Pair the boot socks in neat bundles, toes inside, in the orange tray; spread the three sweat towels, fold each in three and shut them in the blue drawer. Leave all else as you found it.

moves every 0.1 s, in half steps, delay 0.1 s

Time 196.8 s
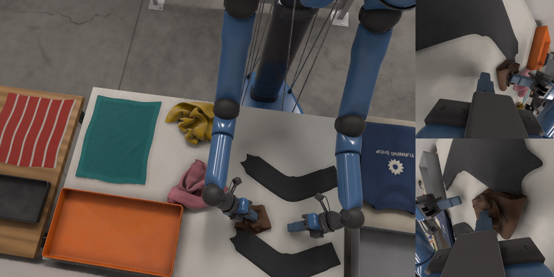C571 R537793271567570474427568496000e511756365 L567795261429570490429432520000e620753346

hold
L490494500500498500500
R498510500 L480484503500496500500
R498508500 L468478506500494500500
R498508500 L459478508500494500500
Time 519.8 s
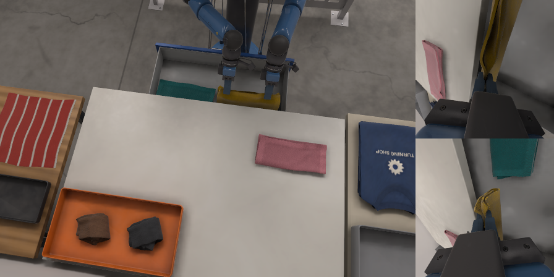C571 R515799402492585448513553584008e480758501 L558799395492585448514553584007e593757499

R497552482494500501500 L497552482494500500500
R497552486 L498552486495500497500
R499552502502500500500 L500552500501500496500
R502552516508500498500 L502552516507500494500
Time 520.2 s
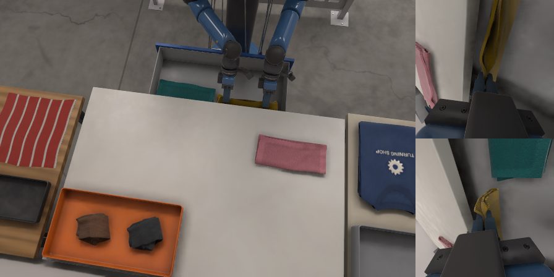C571 R514812398491584446513555583008e481758500 L557811391493583445515555582007e592757497

R504552526510500498500 L505552528509500494500
R506550532512500497500 L506550532511500493500
R506548538516500498500 L507548537517498494500
R505544534520500497500 L504544532521498493500
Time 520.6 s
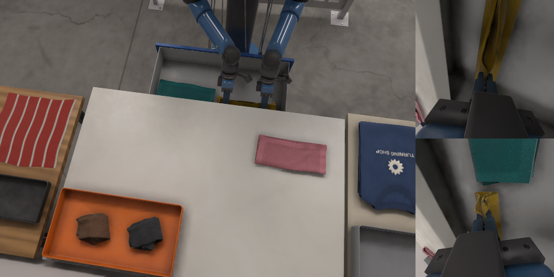C571 R515823404493588453514548587008e481758500 L558823397497588452517548586007e593757497

R501536510522500496500 L500538508521500495500
R497526486518500497500 L498528486518500497500
R497514474510500498500 L496514476512498497500
R496504476504500499500 L496504478
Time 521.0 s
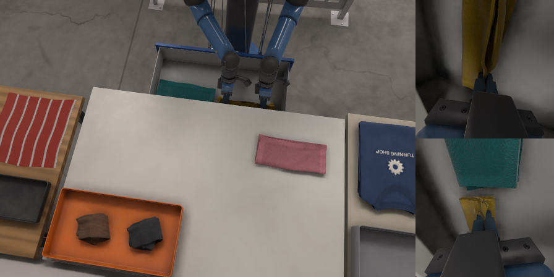C571 R515830404495594465515535592008e484758495 L558830397501593464517535592007e589758490

L499500488502500500500
hold
hold
hold
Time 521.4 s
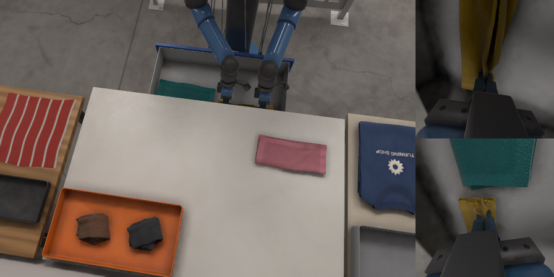C571 R515830403495594465515535593008e484757493 L558830396501594465517535592007e588758488

R500492500498500500500 L500492502498500500500
R500482502496500501500 L501484504494500501500
R501476512490500502500 L503478512490500501500
R503476520486500503500 L503476520488502501500
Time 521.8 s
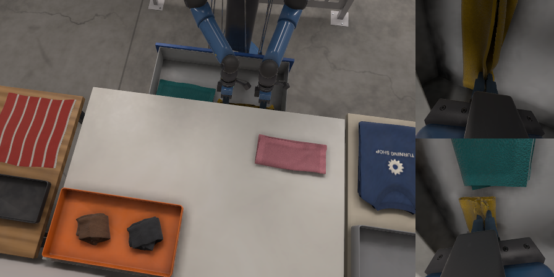C571 R515827404494592462515539591008e483758497 L558827397501592460517539590007e590758492

R505486530488500503500 L504484530488502503500
R506496531492500500500 L506496531492500502500
R505512528 L505512528
R504524522502500500500 L504524522
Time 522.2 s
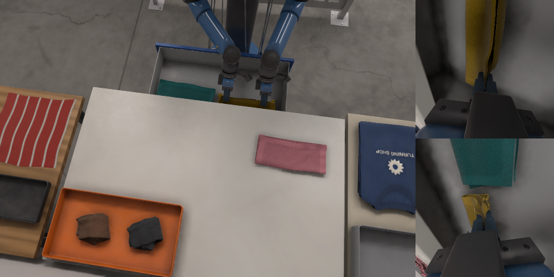C571 R516826411493589456514545588008e479758503 L559826403499589455517544588007e594756499

R502526516506500500500 L503526518504500499500
R501518512508500498500 L501518512508500498500
R502508508
L500502502
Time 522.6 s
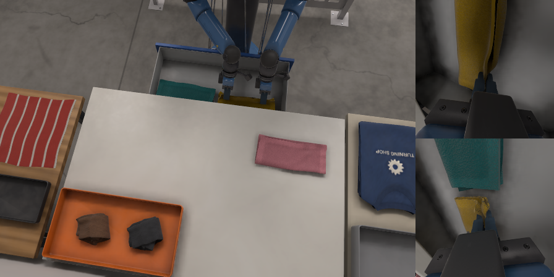C571 R517830413494591460515541590008e479758503 L560830406500591458518541589007e594756499

hold
hold
R500500508502500501500 L502500508
R502500514 L502500514502500500500
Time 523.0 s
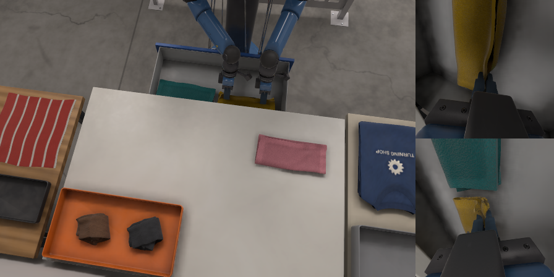C571 R517830414494592460514540590008e479758503 L560831407500591458518541590007e595756500

R503500520502500500500 L503500520504500499500
R503500520 L504498522
R501500512502500500500 L503498514
hold
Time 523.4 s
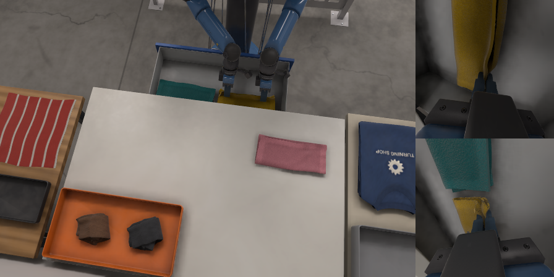C571 R517830417494592461514540591008e478758505 L560830411500592460518539590007e596756502

R500500500
R500500500
hold
hold
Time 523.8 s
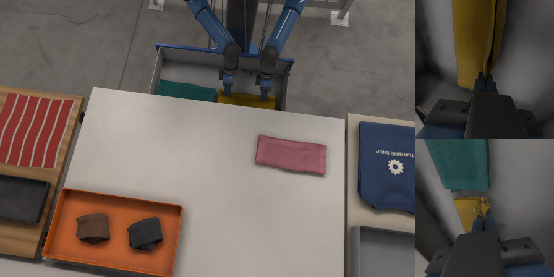C571 R517830418494592461514539591008e478758505 L560830411500592460518539590007e596756502

R500500500500500500514 L500500500500500500515
R500500500
hold
hold
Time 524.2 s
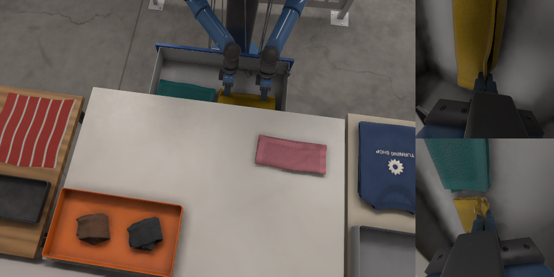C571 R517830418494592461514539591015e478758505 L560831411500592460518540590022e596756502

hold
hold
hold
hold
hold
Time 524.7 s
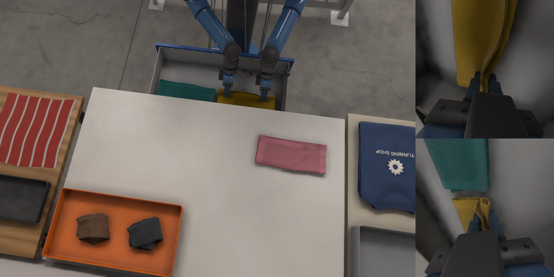C571 R517830418494592461514539591022e478758505 L560831411500592460518539590022e596756502

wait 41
R501498504504500499500 L499500504504498501500
R502498510508500498500 L501498510510498499500
R504496516514500498500 L502496516514500498500
R504496524520500497500 L504496524518500497500
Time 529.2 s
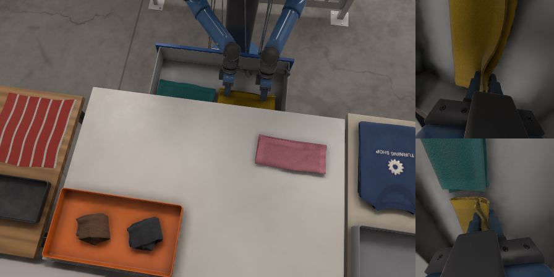C571 R518830420495595469515531594022e478758505 L561830413501595468517532593022e596756502

R504496530522500496500 L505496530520498497500
R505496534520500497500 L506496533519498495500
R505484530516500498500 L505484530517498496500
R504464522512500499500 L504464522512500499500
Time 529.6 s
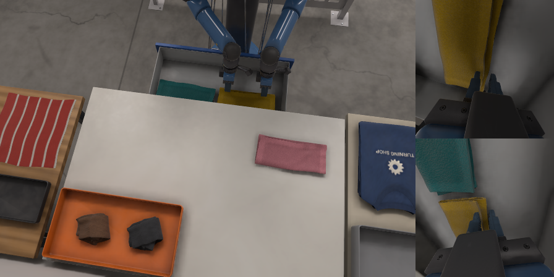C571 R519827427497598482515518597022e478758504 L562827420504598481517518597022e595756501

R501438512508500498500 L501438512508500500500
R501416506506500499500 L502416508508500498500
R500404502506500500500 L500404502
R499400496506500500500 L499400496504498499500
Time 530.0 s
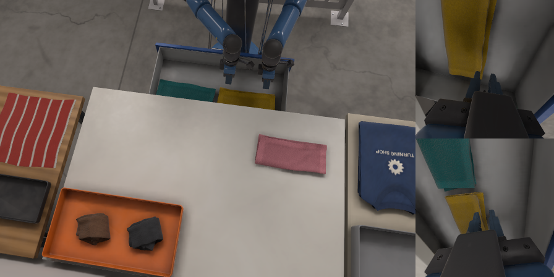C571 R519808428498599487515513598022e478758504 L562808421505599485517514598022e595756502

R499422494 L499422494504498499500
R499464496 L499464496
hold
hold
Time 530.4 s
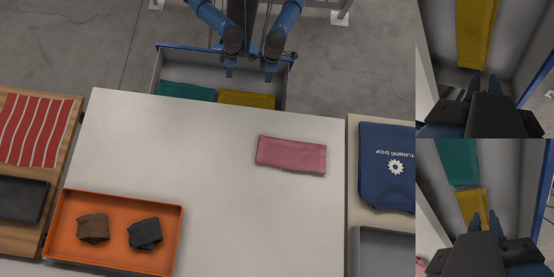C571 R519801428498599488515512598022e480758502 L562801421505599486516513598022e594756499

hold
R500480492500500500524 L500480492499500502524
R501460479498500500500 L501460479
R500448461496500501500 L502448460497502505500
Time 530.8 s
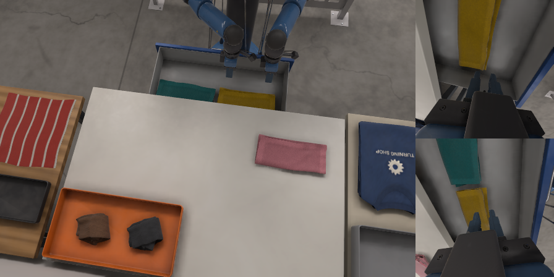C571 R519796426498599487515513598022e481758500 L562796419504599486516513598022e593757497

R502446442494500501500 L504444441496502507500
R504458427 L506458426
R507474416 L507474416501500504500
R508484411 L506484412501500504500
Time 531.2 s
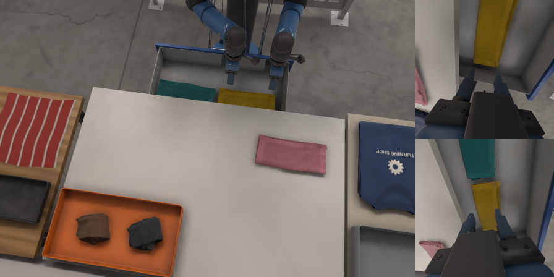C571 R520787408497599485515515598046e488756486 L563787401499599484516515597046e586758483

R506490412 L506490410
R504494412 L504494412500500502500
R504498412501500498500 L502496413502500501500
R502500413503500497500 L502500413
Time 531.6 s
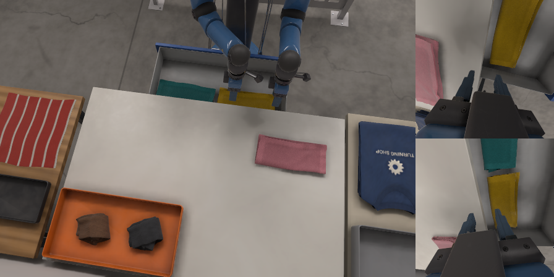C571 R521786388498599486516514598046e493751469 L564786381498599486516514598046e582756464

R502500413504500499500 L502502413504498499500
R502502413 L500502411
R501504413502500500500 L500504411502500500500
R499508416504500499500 L501506413504500499500
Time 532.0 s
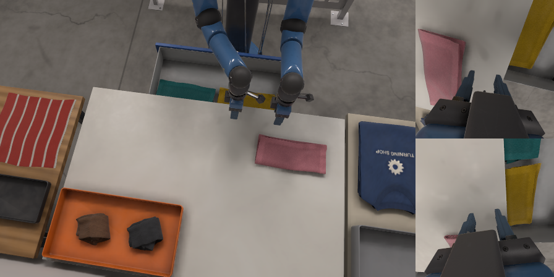C571 R522787368498599490515510598046e497741452 L565787361498599489516511598046e580749446

R500508418 L500508418504500499500
R498508436502500500500 L498508435
R499506457 L497506455500500500500
R499502480 L499502480
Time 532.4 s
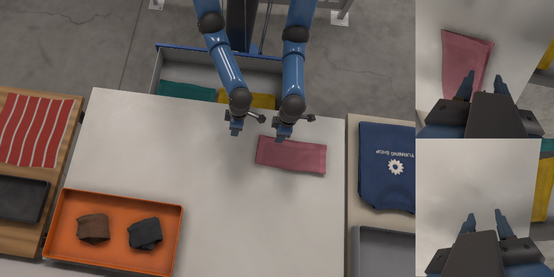C571 R521789355498600492515508598046e499729438 L564789348499600492516508598046e578741432

hold
R500500502
R500500502
B500501500
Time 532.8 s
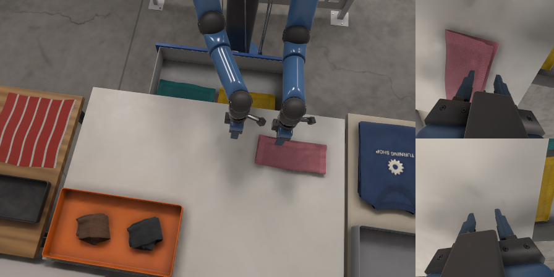C571 R521789355498600491515509598046e499728437 L564789348499600491516509598046e578740431

B500508500
B500520500
B500533500
B500543500
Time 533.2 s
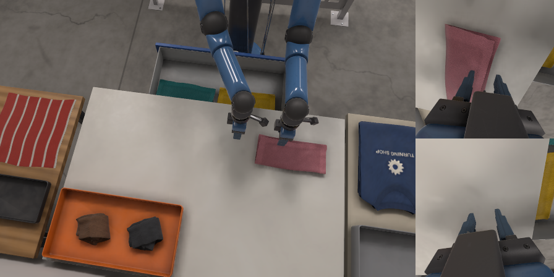C571 R530789354499600491516509598046e507729436 L573788346499600491516509598046e586740430

B499548501
B499548501
B500543500
B500534500
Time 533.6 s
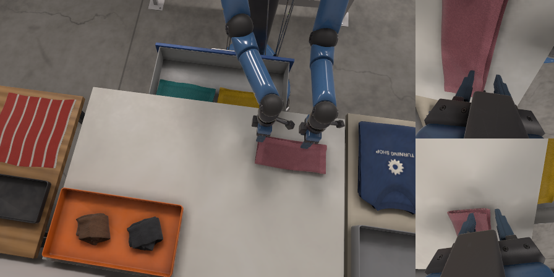C571 R553789351498600491515509598046e528728433 L596789343498600491515509598046e607740427

B500521500
B500507500
hold
hold
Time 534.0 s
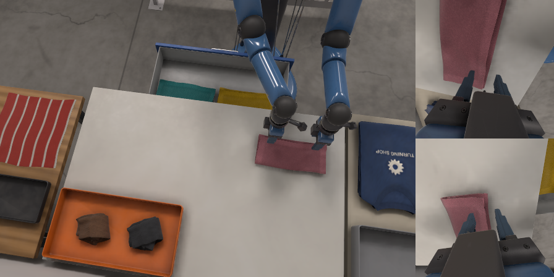C571 R556789350498600491515509598046e534728432 L599789342498600491515509598046e612740426

hold
hold
hold
hold
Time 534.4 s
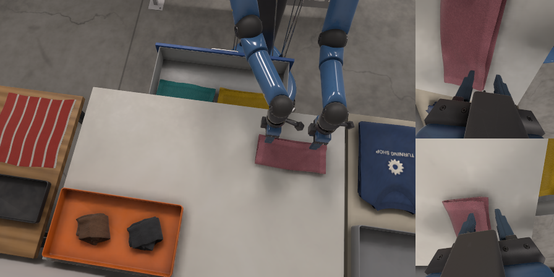C571 R555789350498600491515509598046e533729432 L598789343499600491515509598046e612740426

hold
hold
hold
R500514500 L500514500
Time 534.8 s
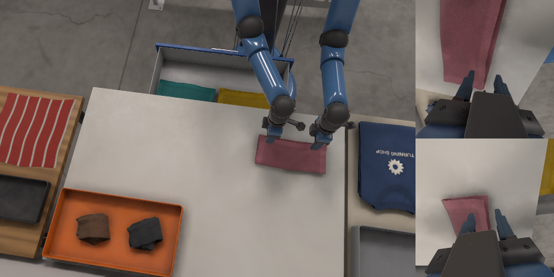C571 R555789350499600491515509598046e533729432 L599789343499600491515509598046e612740426

R501530498 L502530500
R501534498 L502536500
R501530498 L500532500
R500522498 L500522500
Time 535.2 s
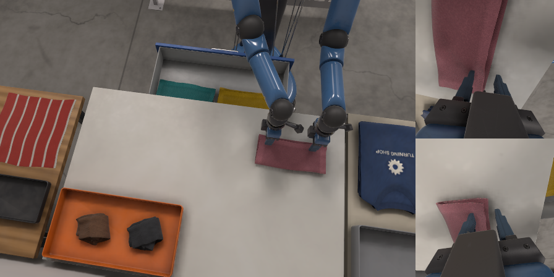C571 R556797350498600492515509598046e534727431 L599797342499600491515509598046e612741427

R500512500 L498512500
R499508502 L498506500
L500506500
R500506500
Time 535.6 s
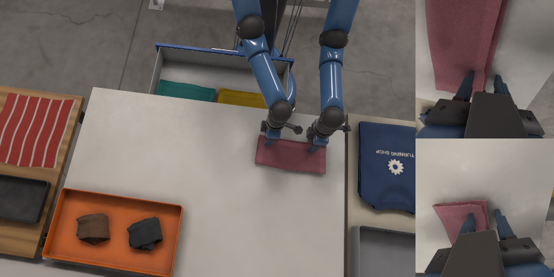C571 R556797350498600491515509598046e534727431 L599798342499600491515509598046e612741427

L500504500
hold
hold
R501504512 L503504512
R503504526 L504502526
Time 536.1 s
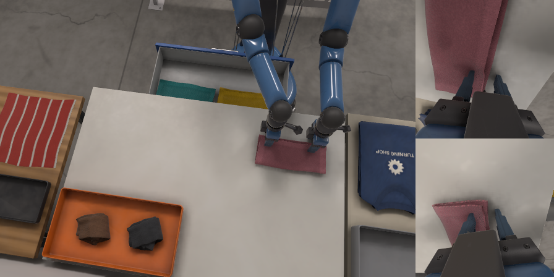C571 R556797350498600491515510598046e534728432 L599798343499600490515510598046e612741428

R506504542 L506502542
R507504552 L507502552
R508502558 L508502558
R508504558 L510504557
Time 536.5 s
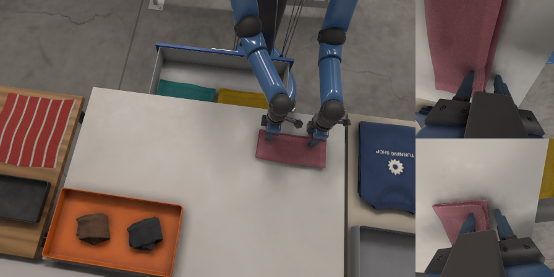C571 R557797358499600490515510598046e533737441 L600797351499599490515510598046e614747437

R508504556 L510504555
R508504556 L509502553
R510504555 L510502555
R509504553500500500500 L510504555500500500500
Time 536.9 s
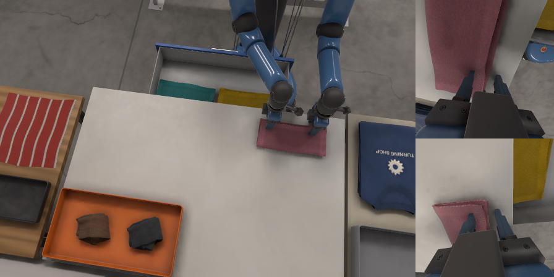C571 R559797370499600490515510598046e531745452 L602797363499599490515510598046e616752448

R508508549488500501500 L508508549488500501500
R507510544474500504500 L506510542474500504500
R505510536468500506500 L505510536468500506500
R503510530467502506500 L505510530466500504500
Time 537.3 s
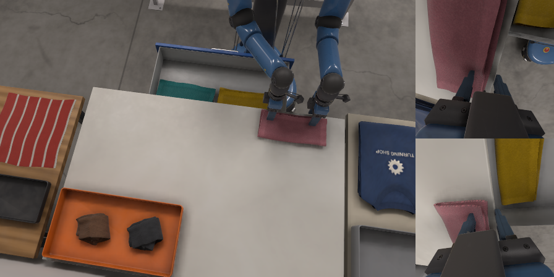C571 R560798380497597476515524596046e528752467 L603799373496597477515524596046e619757467

R502510524467502506500 L504510524466500504500
R503512520467500506500 L503510520467500506500
R502510516466500504500 L504510517467500506500
R501508514468500504500 L504508516468500504500
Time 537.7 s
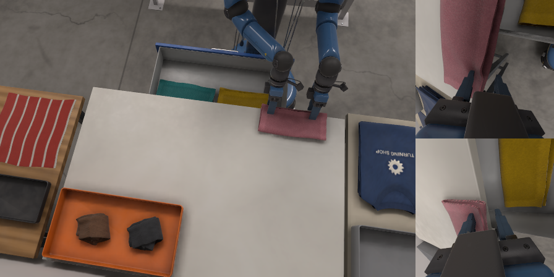C571 R561800384492587452514549586046e523756482 L604800377492587452513549586047e622758486

R501508510482500502500 L502504510480500503500
L501504504
hold
R500504500
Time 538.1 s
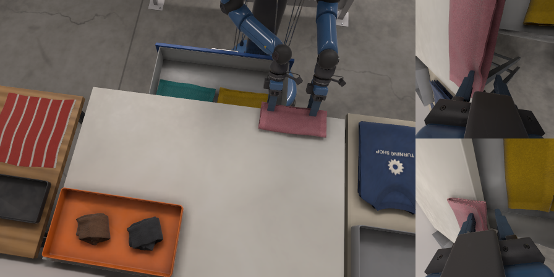C571 R561800386491581442513559580046e521757486 L604801379491580441512559580046e623757492

hold
R500502500500500500494 L500502500502500500494
R500502498 L500500498
R499500496 L501498496
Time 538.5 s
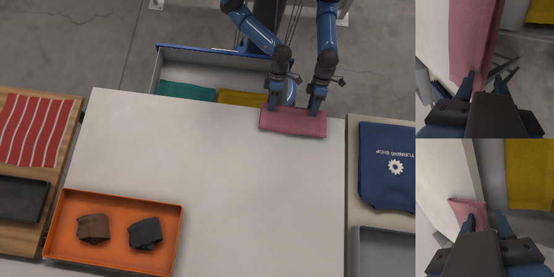C571 R561800386491580441513559579046e521757486 L604800379491581442512559580046e623757492

R499498494 L500498492
R498496492 L498498492500500500494
R498496492502500501494 L498496490
R498496490 L498494492502500500494
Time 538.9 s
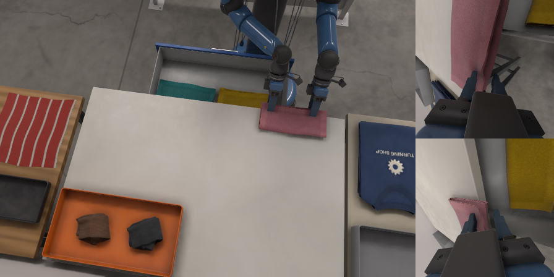C571 R561799384491581442513559580034e522757485 L604799377491580441512559580035e623757490

R498494492500500500494 L500494492
R500494492 L500494492500500500494
R499496494500500500494 L499494494
R499496496 L499496496500500500494
